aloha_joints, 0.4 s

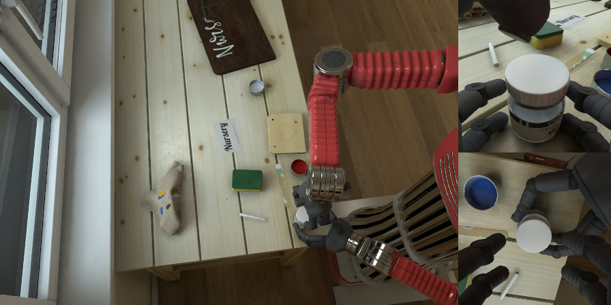R joints 84 20 -79 100 -100 98 156, 480 -29 129, 0 0 -100, -20 98 0, 54, tips 18 -35 147, 18 35 147, -18 35 147, -18 -35 147. L joints 1 10 -29 119 -160 43 -103, 477 -26 28, 69 -62 -37, -67 -74 0, 52, tips 18 33 147, 18 -34 147, -18 -34 147, -18 35 147. Torso joints 380. Camera 699 234 1167, -2 -41 -91, -99 12 -3
[0.018, 0.175, -0.513, 2.072, -2.793, 0.748, -1.800, 0.41, 0.018, 0.033, 0.147, 0.018, -0.034, 0.147, -0.018, -0.034, 0.147, -0.018, 0.035, 0.147, 1.462, 0.357, -1.385, 1.740, -1.738, 1.717, 2.719, 0.42, 0.018, -0.035, 0.147, 0.018, 0.035, 0.147, -0.018, 0.035, 0.147, -0.018, -0.035, 0.147, 0.380]

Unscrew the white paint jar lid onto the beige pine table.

[0.017, 0.176, -0.513, 2.071, -2.792, 0.746, -1.801, 0.22, 0.018, 0.013, 0.141, 0.018, -0.005, 0.138, -0.018, -0.004, 0.138, -0.018, 0.005, 0.138, 1.384, 0.362, -1.439, 1.727, -1.826, 1.640, 2.704, 0.43, 0.018, -0.034, 0.147, 0.018, 0.034, 0.147, -0.018, 0.034, 0.147, -0.018, -0.034, 0.147, 0.380]
